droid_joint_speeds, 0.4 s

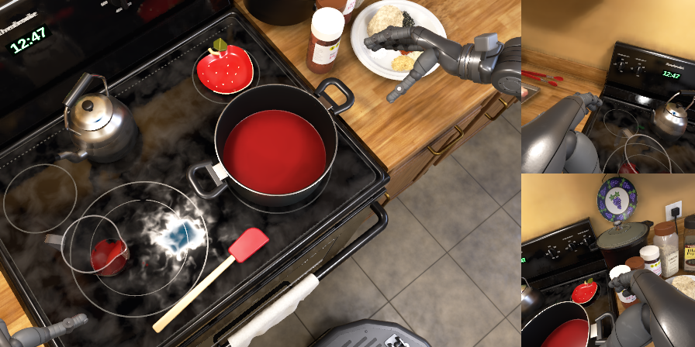R joints 59 58 -33 99 -108 56 -108, 587 -271 220, 32 76 -57, 92 -39 0, 96, tips 15 -12 123, 21 106 124, 4 107 125, -12 106 122, -28 104 102. L joints 50 50 -5 84 62 -71 48, 607 417 212, 42 -62 -66, -86 -51 -7, 96, tips 15 28 114, 21 -122 114, 4 -122 115, -12 -123 111, -29 -119 90. Torso joints 299. Camera 332 204 996, 27 -22 -94, -61 -79 0

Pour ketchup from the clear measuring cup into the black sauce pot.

done
